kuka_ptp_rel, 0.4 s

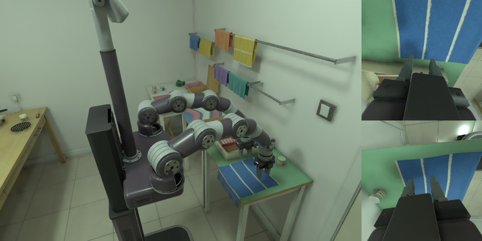R joints -12 73 11 51 0 41 96, 600 -77 72, 8 2 -100, -99 -11 -8, 43. L joints -10 74 8 54 0 40 -85, 596 96 67, 7 -1 -100, -99 8 -7, 43. Torso joints 789. Base. Camera -22 -773 927, 22 84 -50, 96 -29 -6

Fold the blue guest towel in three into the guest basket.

R: PTP_REL {A1 -0.49, A2 0.61, A3 1.21, A4 1.20, A5 0.02, A6 0.12, A7 5.19}
L: PTP_REL {A1 -0.23, A2 0.86, A3 1.07, A4 0.92, A5 0.57, A6 0.55, A7 4.14}
